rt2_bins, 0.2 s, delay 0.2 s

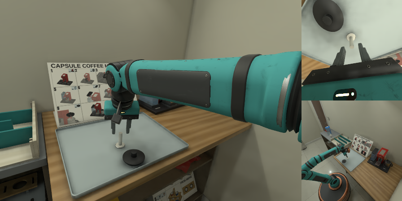R 448 -44 941, 24 -14 -96, 50 87 0, 40. Camera 28 239 1250, 66 -67 -34, -68 -73 9

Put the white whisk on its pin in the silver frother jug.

0 128 128 127 128 128 128 163
